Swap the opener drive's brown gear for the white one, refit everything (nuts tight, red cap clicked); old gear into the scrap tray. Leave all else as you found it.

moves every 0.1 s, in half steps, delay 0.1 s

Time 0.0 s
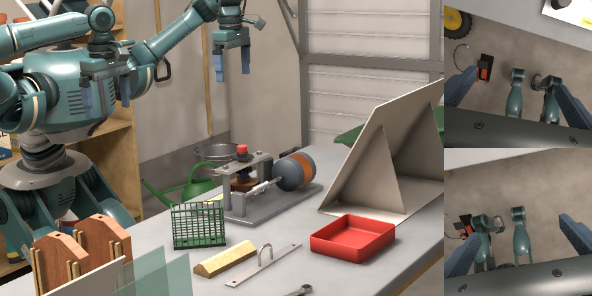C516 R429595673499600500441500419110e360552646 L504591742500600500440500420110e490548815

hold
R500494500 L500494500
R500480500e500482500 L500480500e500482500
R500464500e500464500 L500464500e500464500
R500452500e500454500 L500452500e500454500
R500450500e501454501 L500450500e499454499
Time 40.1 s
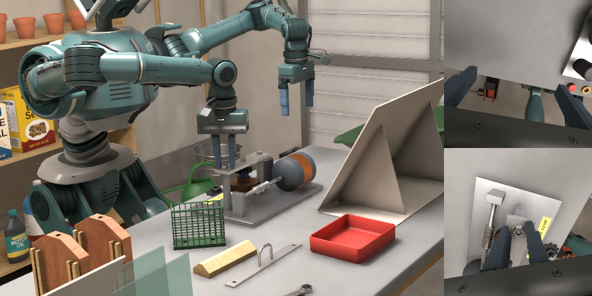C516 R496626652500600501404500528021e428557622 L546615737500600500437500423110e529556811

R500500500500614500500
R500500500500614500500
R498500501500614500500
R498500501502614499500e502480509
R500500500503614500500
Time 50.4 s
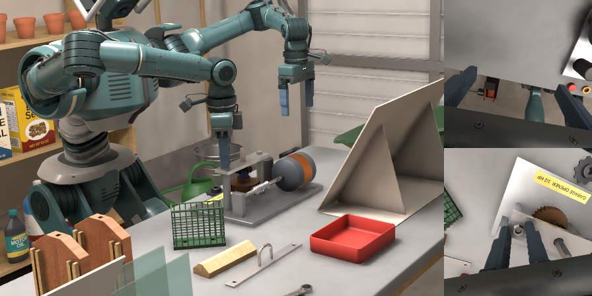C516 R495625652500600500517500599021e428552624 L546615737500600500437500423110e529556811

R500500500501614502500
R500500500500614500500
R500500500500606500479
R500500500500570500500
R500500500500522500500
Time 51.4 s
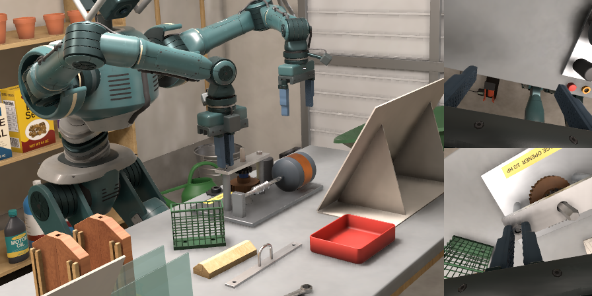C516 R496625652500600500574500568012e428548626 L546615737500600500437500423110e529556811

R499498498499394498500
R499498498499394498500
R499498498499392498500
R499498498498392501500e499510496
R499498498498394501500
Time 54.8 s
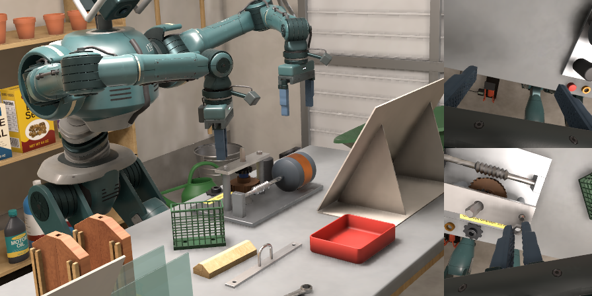C516 R493621655500600500480500402012e427561621 L546615737500600500437500423110e529556811

R462550571500518500500e512506506
R460554575501520502500
R461554573501518502500
R464558567500516500500
R475566548502512499500
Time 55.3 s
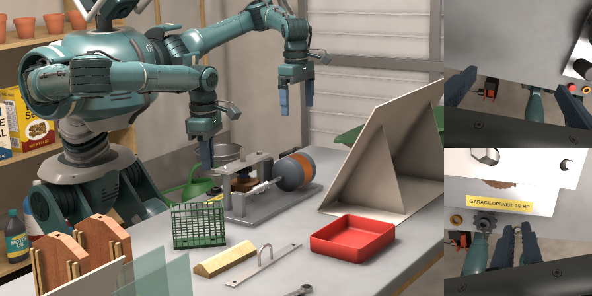C516 R484634673500600500464500407012e431564622 L546615737500600500437500423110e529556811

R484574528503508500500
R493568511
R500556503
R500540500499500498500
R500528500499500498512
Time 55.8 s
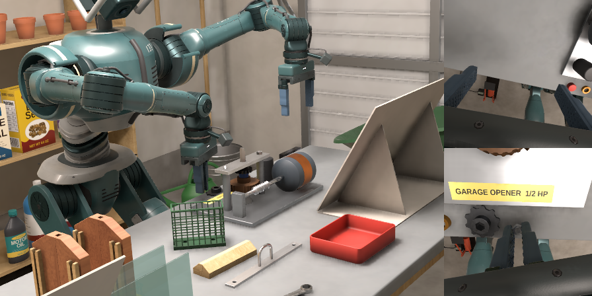C516 R480651680500600501458501409012e436573624 L546615737500600500437500423110e529556811

hold
hold
R500500500
hold
hold
R500480500 L491500482500500500460
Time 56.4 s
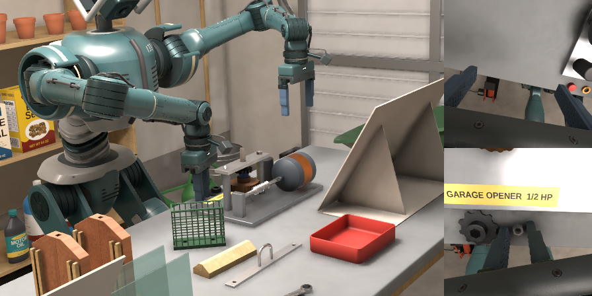C516 R480655681500600500459500409024e436575624 L546615737500600500437500423110e529556811

R500460500 L480500459500500500460
R498440494e489460496 L466500432500500500460
R494430487500502500500 L458500413500500500460
R487430467500506500500 L452500402500500500460
R475440446500508503500 L450502399500500500460
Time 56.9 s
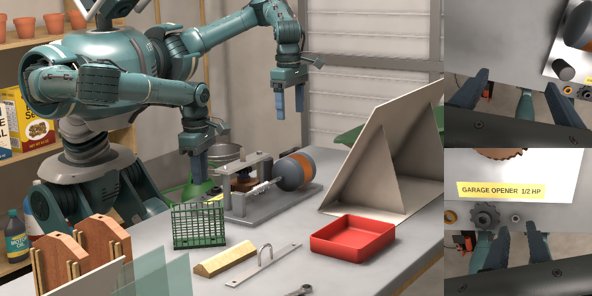C516 R479641679501600500457500410024e433568623 L539615722500600500437500423075e532551799

R465450428501512502500 L450500399500500500460
R459456417500514500500 L450500399498500501461e499480396
R457460411500514500500 L450500399
R459462410498512501500 L450500399499500498500
R459462410498514501500e409488483 L452500402
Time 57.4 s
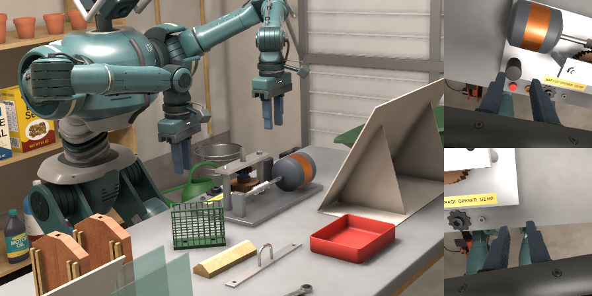C516 R469629658500600501448501415024e412562614 L525615696500600501437500422030e533546772

R457462411498514501500e412490489 L456500410
R458462416500514500500e418496494 L466500429
R464466424500512500500 L478500453
R474474442498508501500 L490500478
R482484461498506501500
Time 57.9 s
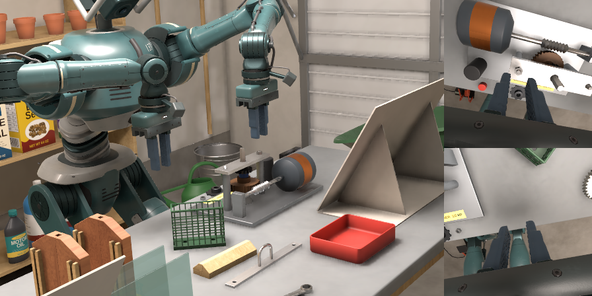C516 R459619637501600501438501422024e390561611 L516615677500600501437501422023e528546750

R492490481
hold
R500500500
hold
L500502500
L500514500
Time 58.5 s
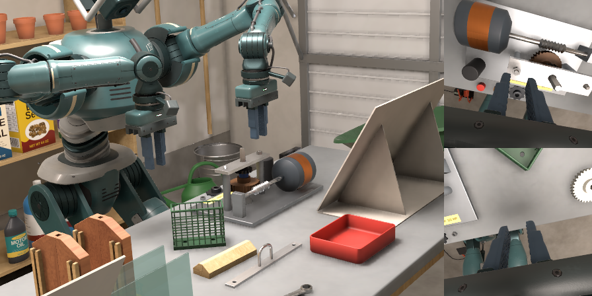C516 R457617633500600500437500423024e386562611 L516615677500600500437500422023e528546750

L500528503
L500536503
L501536504e503510497
L500534503
L500528503500508500500
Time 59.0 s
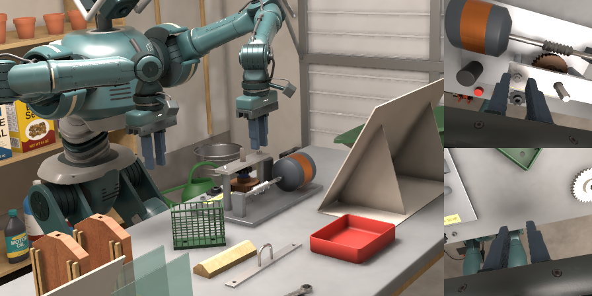C516 R457618633500600500437500423024e386562611 L516623677500600500437500422023e529549749

L498518501500544500500
L500506500500584500500e508516504
L500500500500604500500
L500500500501608502500
L500500500501608502500e505516503
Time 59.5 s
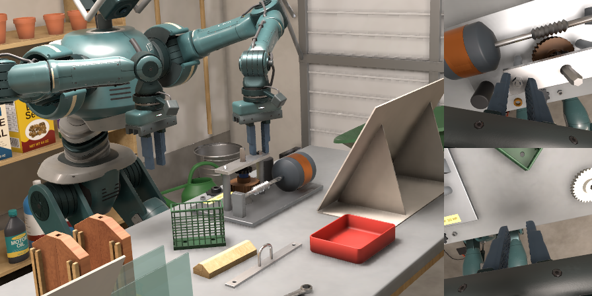C516 R457617633500600500437500423024e386561611 L516626678500600500404500472023e531553749

L500500500500608500500
L500500500500608500500
L500500500500608500500e504512499
L501500502500608500500
L500500500500610500500
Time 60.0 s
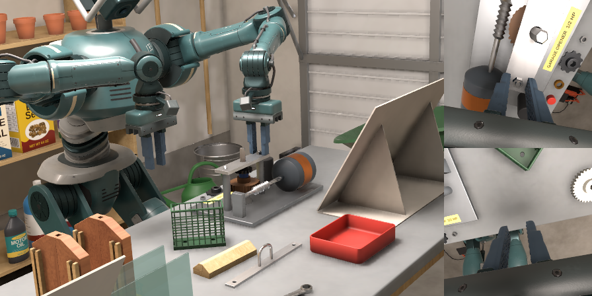C516 R458617633500600500437500423024e386562611 L516626678500600500424500565023e532557750

L500502500500610500500e504514502
L500500500500608500500
L500500500500608500500
L500502500500608500500e503510500
L500500500500608500500
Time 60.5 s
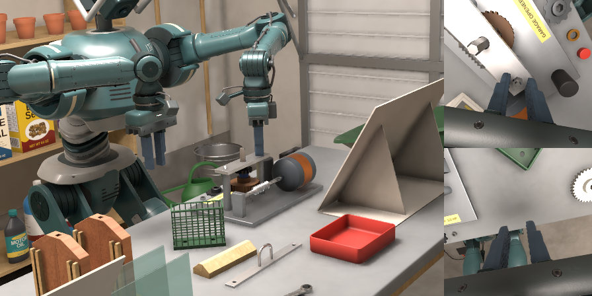C516 R457618633500600500437500423024e386562611 L516626678499600500512500599023e534561750

L500500500500602500500
L500500500500566500500
hold
hold
L500500500500500500477
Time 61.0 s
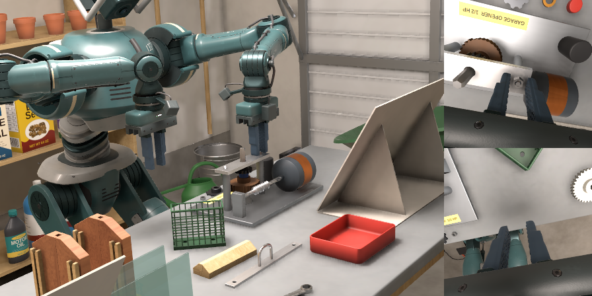C516 R457618633500600500437500423024e386562611 L516626678500600500565500576023e534563750

hold
hold
hold
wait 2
L500500500500454500500e497488500
L500500500500406500500
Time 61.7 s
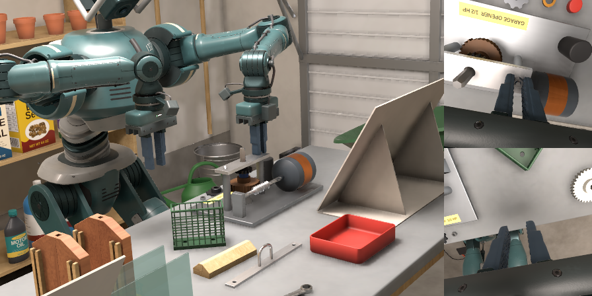C516 R457618633500600500437500423024e386562611 L516626678500600500565500576012e534563750

L500500500500386500500
L500500500500386500500e496486498
L500500500500384500500
L500500500500384500500e496482501
L500500500500386500500
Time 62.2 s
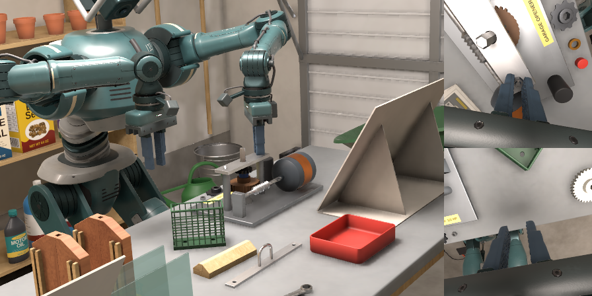C516 R457618633500600500437500423024e386562611 L516626678500600500476500597012e533560750

L500500500500386500500
L500500500500384500500e494482499
L500500500500384500500
L500500500500386500500
L500500500500386500500e493482498
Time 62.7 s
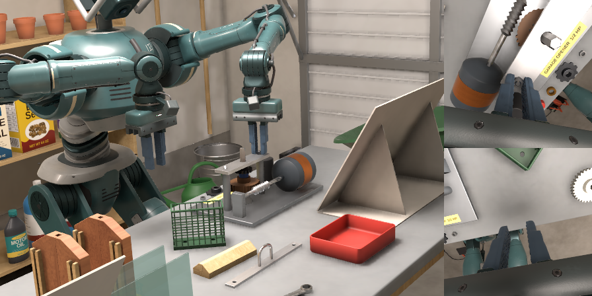C516 R457617633500600500437500423024e386562611 L516626678500600500404500528012e532556750

L500500500500386500500
L500500500500384500500e491478495
L500500500500384500500
L500500500500386500500e489478496
L500500500500386500500
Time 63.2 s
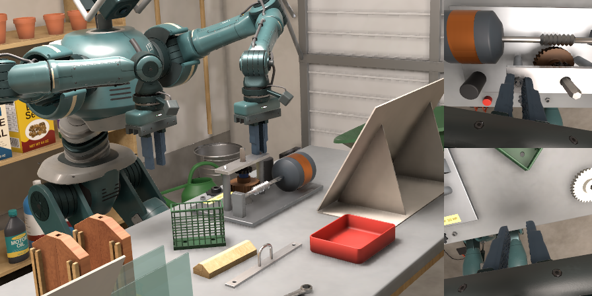C516 R457617633500600500437500423024e386562611 L516626678500600500428500431012e530551749

L500500500500384500500e488476494
L500498500500384500500
L500498500500386500500
L500498500500386500500e484476493
L500498500500394500510
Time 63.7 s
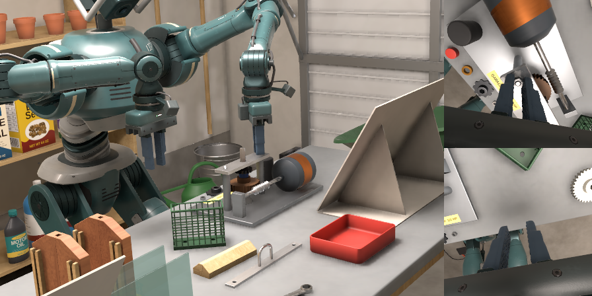C516 R457618633500600500437500423024e386562611 L516626678500600500524500403012e527546748

L500498500500434500509
L502500499500484500500
L500500500500544500500e504506502
L500500500500590500500
L500500500500610500500
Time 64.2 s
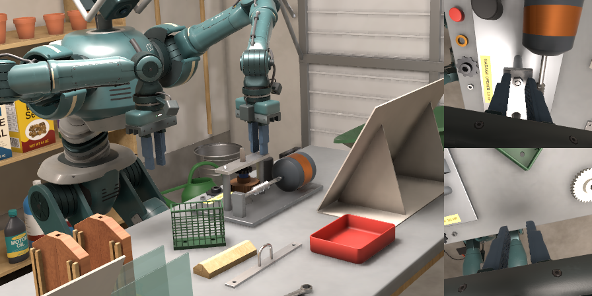C516 R457618633500600500437500423024e386562611 L516626678499600500557500418021e525543747

L500502500500614500500e514522504
L500502500500614500500
L500500500500614500500
L501500502500614500500e509520505
L500500500500614500500
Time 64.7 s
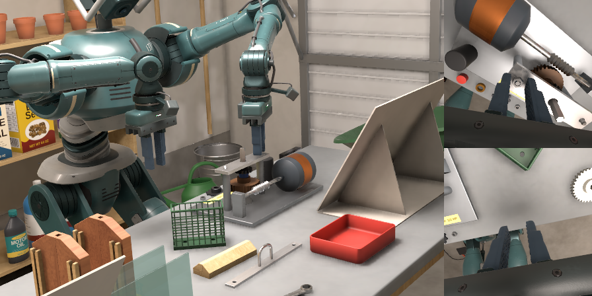C516 R457618633500600500437500423024e386561611 L516626678499600500460500408021e529549749

L500500500500614500500
L500500500500614500500e508520501
L500502500500614500500
L500500500500614500500e505512503
L500500500500614500500
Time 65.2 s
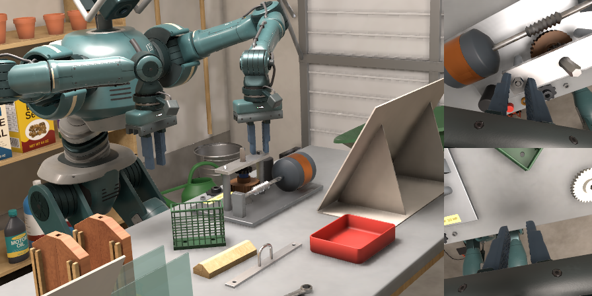C516 R457617633500600500437500423024e386562611 L516626678500600500401500488021e532555750

L500500500500614500500
L500502500500614500500e505514503
L500500500500614500500
L500500500500614500500
L500500500500612500500e503512500
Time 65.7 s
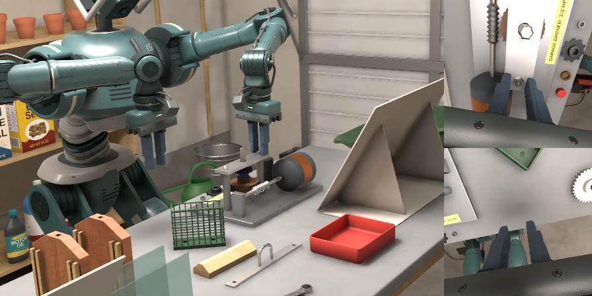C516 R457617633500600500437500423024e386562611 L516625678499600500440500580021e533559750

L500500500500614500500
L500500500499608498479
L500502500500570500500e501504502
L500500500500528500500
hold
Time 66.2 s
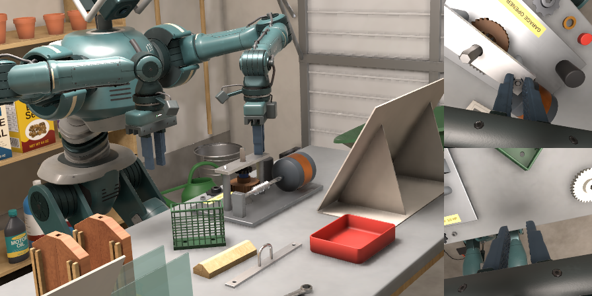C516 R457618633500600500437500423024e386562611 L516626678500600500526500597014e534562751

hold
L500500500500454500500
L500500500500408500500
L500500500500386500500e496486498
L500500500500386500500
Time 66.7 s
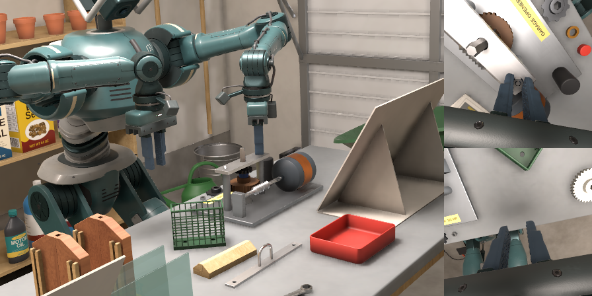C516 R457617633500600500437500423024e386562611 L516626678500600500497500600014e534561750

L500500500500386500500
L500500500500386500500e496484498
L500500500500384500500
L500500500500384500500e493480498
L500500500500384500500
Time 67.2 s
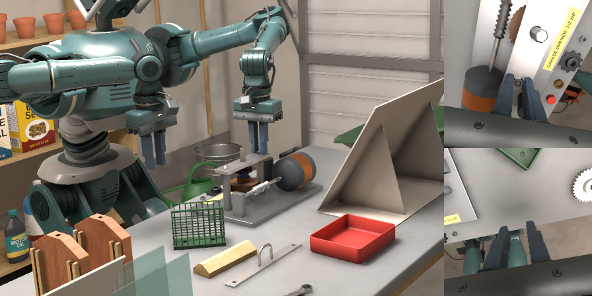C516 R457617633500600500437500423024e386561611 L516625678500600500412500547014e532557750

L500500500500386500500
L500500500500386500500e492480496
L500500500500384500500
L500500500500384500500
L500500500500386500500e489478496
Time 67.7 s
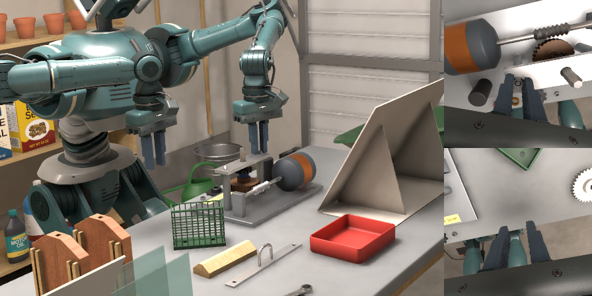C516 R457617633500600500437500423024e386562611 L516625678500600500415500447014e531552750

L500500500500386500500
L500500500500384500500
L500498500500384500500e487476493
L500498500500386500500
L500498500500386500500e484472493
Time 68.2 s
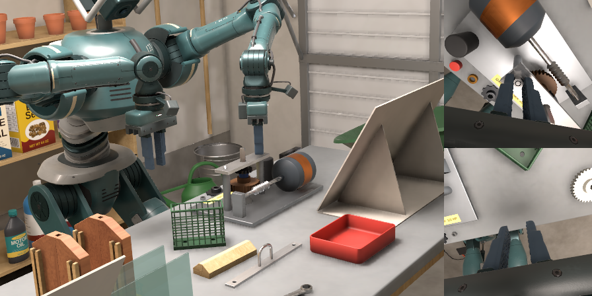C516 R458617633500600500437500423024e386562611 L516625678499600500503500400014e528547748

L500498500500394500510
L500498500500434500508
L500498500500484500500
L500500500500544500500
L500502500500590500500e511518504
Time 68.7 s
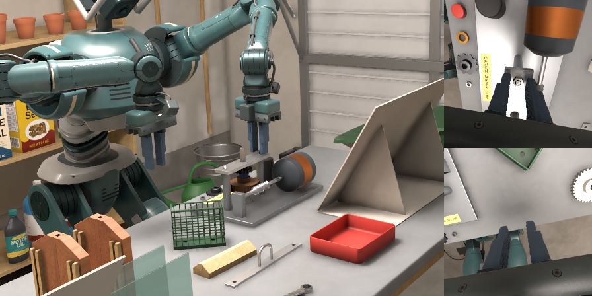C516 R457618633500600500437500423024e386562611 L516625678499600500566500425022e525542747

L500502500500610500500
L500500500502614499500
L500500500500614500500e512522506
L502500499500614500500
L500500500500614500500
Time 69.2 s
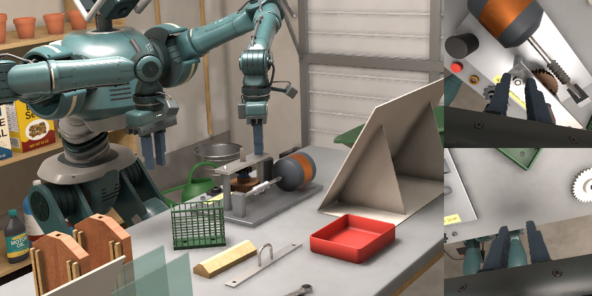C516 R457618633500600500437500423024e386562611 L516625678500600500480500402022e529548749

L500502500500614500500e510520502
L501500502500614500500
L500500500500614500500e507516502
L500500500500614500500
L500502500500614500500e506516501
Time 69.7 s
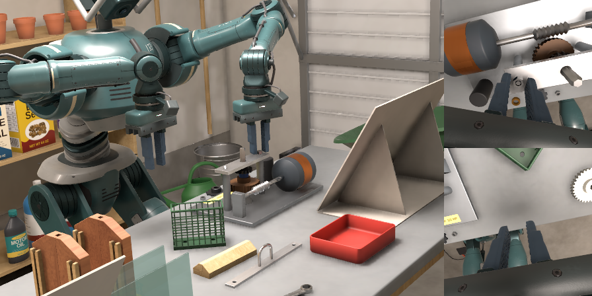C516 R457617633500600500437500423024e386562611 L516625678500600500405500468022e531554750

L498500501502614499500
L500500500500614500500
L500500500500614500500e505514503
L502500499500614500500
L500500500500614500500e503510500
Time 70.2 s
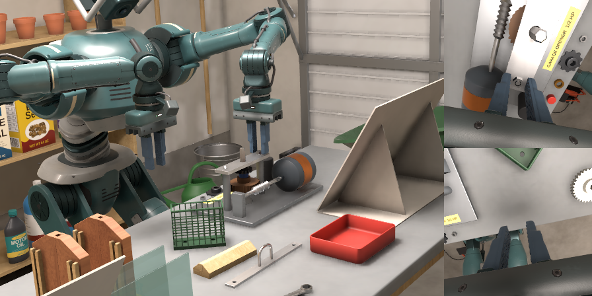C516 R457618633500600500437500423024e386562611 L516625678500600500424500565022e533558750

L500502500500614500500
L500500500500614500500
L498500501500606500479e502508499
L500500500500570500500
L500500500500530500500
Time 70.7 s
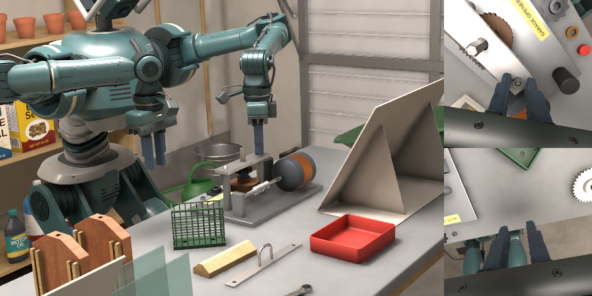C516 R457618633500600500437500423024e386562611 L516625678499600500516500599017e534561751

hold
hold
L500500500500452500500
L500500500500406500500
L500500500500386500500e496486498
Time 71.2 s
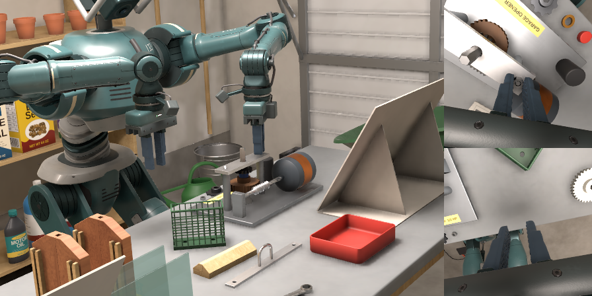C516 R457618633500600500437500423024e386562611 L516625678499600500517500599014e534561751

L500500500500386500500
L500500500500386500500e495482497
L500500500500386500500
L500500500500384500500
L500500500500384500500e493482498
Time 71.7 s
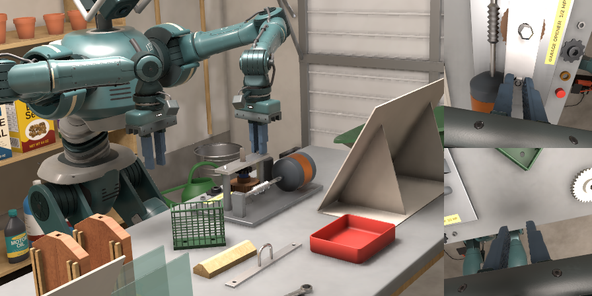C516 R457617633500600500437500423024e386562611 L516625678500600500424500565014e533558750

L500500500500386500500
L500500500500386500500
L500500500500384500500e492480496
L500500500500384500500
L500500500500386500500
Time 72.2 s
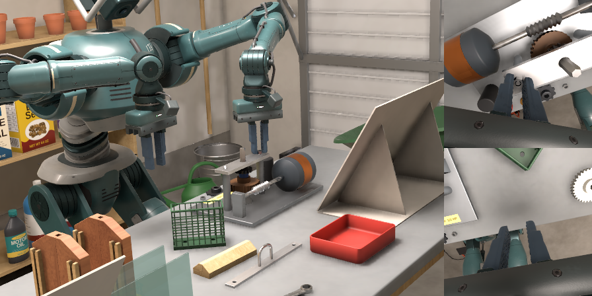C516 R457617633500600500437500423024e386562611 L516625678500600500406500466014e531553750

L500498500500386500500e491480495
L500498500500384500500
L500498500500384500500e488476494
L500498500500386500500
L500498500500386500500e485474494
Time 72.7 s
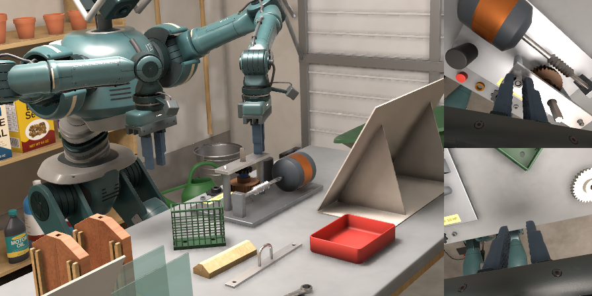C516 R457618633500600500437500423024e386562611 L516625678500600500483500402014e529548749

L500498500500386500500
L500498500500392500510
L500498500500434500507
L500498500500484500500e493490498
L500500500500544500500
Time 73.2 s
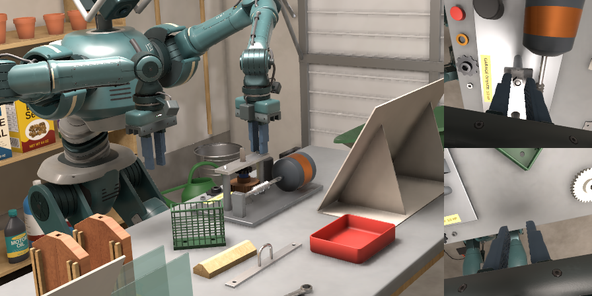C516 R457618633500600500437500423024e386562611 L516625678499600500567500426021e526543748

L500500500500590500500
L500502500500610500500e515524506
L500502500500614500500
L500500500500614500500
L500500500500614500500e511520504
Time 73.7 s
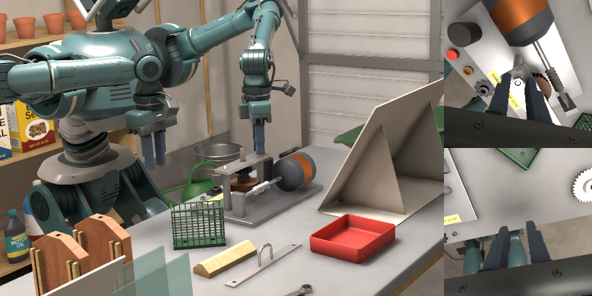C516 R457617633500600500437500423024e386562611 L516625678500600500500500400021e528547749

L500500500500614500500
L500500500502614499500
L501502502500614500500e507518502
L501502502500614500500
L500500500500614500500
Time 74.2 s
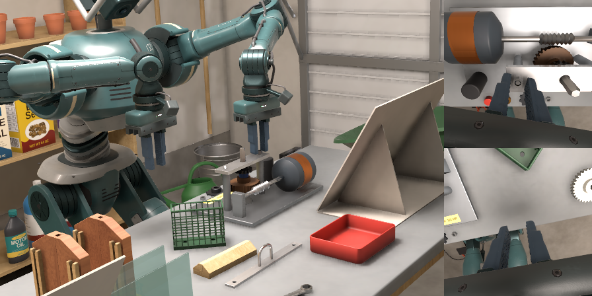C516 R457618633500600500437500423024e386562611 L516625678500600500414500449021e531553750

L500500500500614500500e507516502
L500500500500614500500
L500500500500614500500
L500502500502614499500e503514497
L500500500500614500500
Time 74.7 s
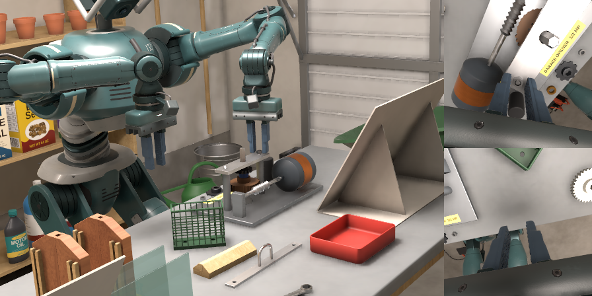C516 R457617633500600500437500423024e386562611 L516625678500600500412500548021e533558750

L497500500500614500500e503510500
L500500500500614500500
L500500500500614500500
L500500500500606500479e503512500
L500500500500570500500
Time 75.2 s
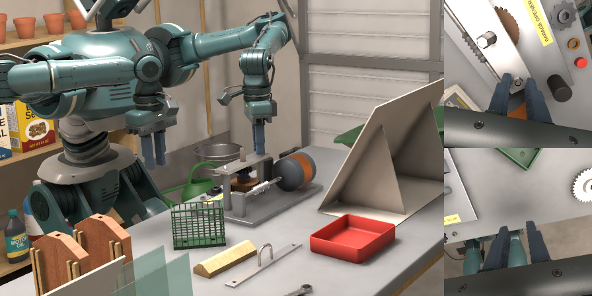C516 R457618633500600500437500423024e386562611 L516625678500600500497500600021e534561751

L500500500500530500500
hold
hold
hold
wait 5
L498500501500454500500
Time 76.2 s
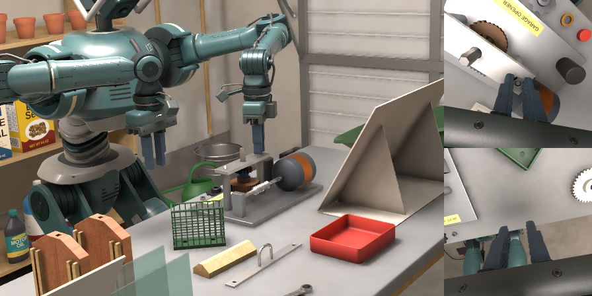C516 R457618633500600500437500423024e386562611 L516625678500600500529500596014e534562751

L498500501500408500500e497488500
L500500503500386500500
L500500503500386500500e495482497
L500500503500386500500
L500500503500384500500
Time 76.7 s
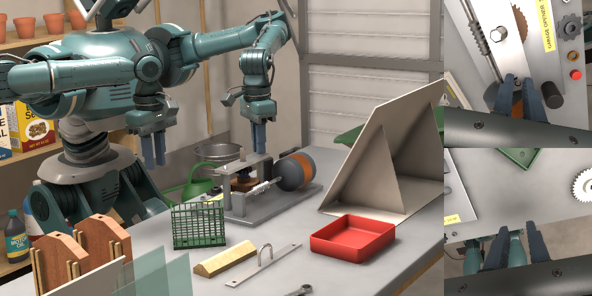C516 R457618633500600500437500423024e386562611 L516625678500600499457501590014e533560751

L500500503501384502500e493482495
L498500501501386502500
L498500501500386500500
L498498501500384500500e493482498
L498498501500384500500
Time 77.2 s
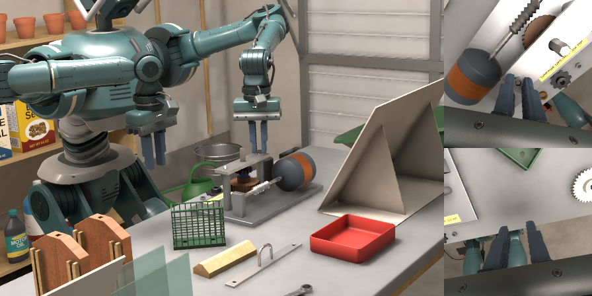C516 R458618633500600500437500423024e386562611 L516625678500600499400500508013e532556750

L500498500500386500500e490476498
L500498500500386500500
L500498500500384500500
L500498500500384500500e490480498
L500498500500386500500
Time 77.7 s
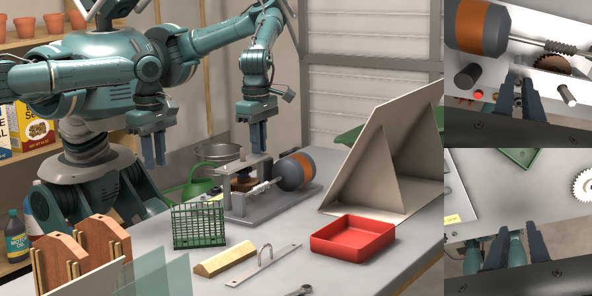C516 R457618633500600500437500423024e386562611 L516625678500600500444500417012e530551749

L500498500500386500500e486474496
L500498500500384500500
L500498500500384500500
L501498502499394498510e486474496
L501498502499434498509
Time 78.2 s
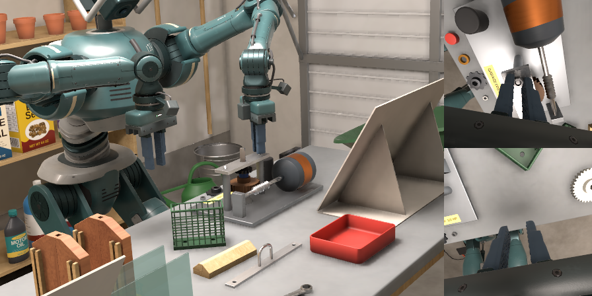C516 R457618633500600500437500423024e386562611 L516625678500600500544500410012e527545748

L498498501500484500500
L498500501501544502500
L500500500500590500500e512520506
L500502500500610500500
L500502500500614500500e512522506
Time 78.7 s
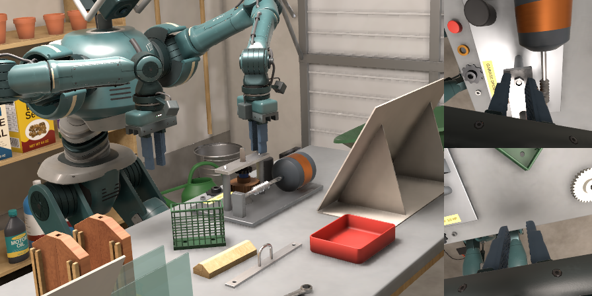C516 R457618633500600500437500423024e386562611 L516625678500600500541500409021e527545748

L502500499500614500500
L500500500500614500500
L500500500500614500500e510520502
L501500502500614500500
L500500500500614500500e507516502
